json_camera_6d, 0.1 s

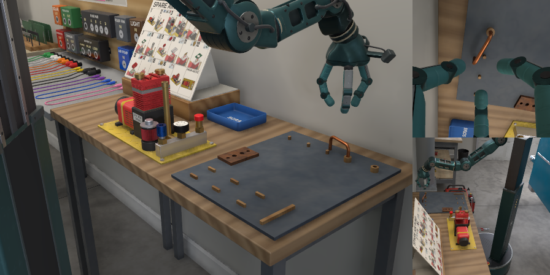R 321 -82 1054, 4 92 38, -94 16 -29, 45, tips 0 -31 152, 27 15 152, -27 15 152. Base. Camera 468, -3 -93 -38
{"arm": {"position": [0.321, -0.082, 1.054], "rotation": [0.334, 0.348, -0.876, -0.942, 0.160, -0.295], "gripper": 0.045, "thumb": [0.000, -0.031, 0.152], "index": [0.027, 0.015, 0.152], "middle": [-0.027, 0.015, 0.152]}, "base": [0.000, 0.000, 0.000]}

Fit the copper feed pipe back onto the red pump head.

{"arm": {"position": [0.322, -0.059, 1.063], "rotation": [0.332, 0.348, -0.877, -0.943, 0.158, -0.294], "gripper": 0.045, "thumb": [0.000, -0.031, 0.152], "index": [0.027, 0.015, 0.152], "middle": [-0.027, 0.015, 0.152]}, "base": [0.000, 0.000, -0.001]}
